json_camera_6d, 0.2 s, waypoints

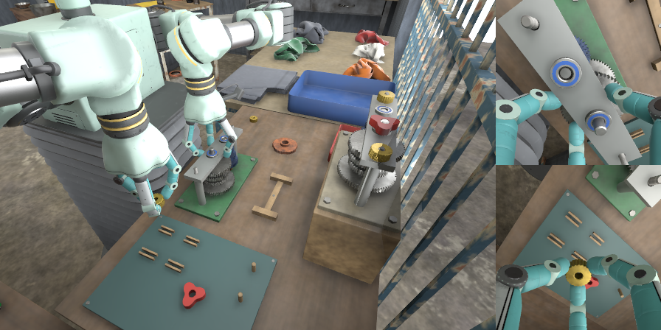R -162 59 452, 1 75 66, 97 14 -18, 22, tips 0 -19 146, 17 9 145, -17 9 145. L -87 -40 628, 5 77 64, 91 23 -35, 46, tips 0 40 147, 21 -16 145, -22 -15 145. Base. Camera 494, -2 -75 -66
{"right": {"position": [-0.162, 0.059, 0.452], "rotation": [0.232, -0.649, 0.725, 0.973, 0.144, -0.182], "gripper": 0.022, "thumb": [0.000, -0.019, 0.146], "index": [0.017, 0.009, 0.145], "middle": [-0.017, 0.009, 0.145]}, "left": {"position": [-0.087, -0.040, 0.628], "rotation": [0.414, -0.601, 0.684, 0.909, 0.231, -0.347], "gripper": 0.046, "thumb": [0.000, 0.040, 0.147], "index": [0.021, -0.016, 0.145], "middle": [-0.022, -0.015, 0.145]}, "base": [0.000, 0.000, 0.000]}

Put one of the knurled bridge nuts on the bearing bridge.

{"right": {"position": [-0.161, 0.060, 0.452], "rotation": [0.237, -0.647, 0.725, 0.971, 0.143, -0.190], "gripper": 0.009, "thumb": [0.000, -0.008, 0.140], "index": [0.004, 0.001, 0.138], "middle": [-0.004, 0.000, 0.138]}, "left": {"position": [-0.087, -0.042, 0.626], "rotation": [0.415, -0.599, 0.685, 0.908, 0.229, -0.350], "gripper": 0.049, "thumb": [0.000, 0.042, 0.147], "index": [0.022, -0.015, 0.145], "middle": [-0.024, -0.016, 0.145]}, "base": [0.000, 0.000, 0.001]}
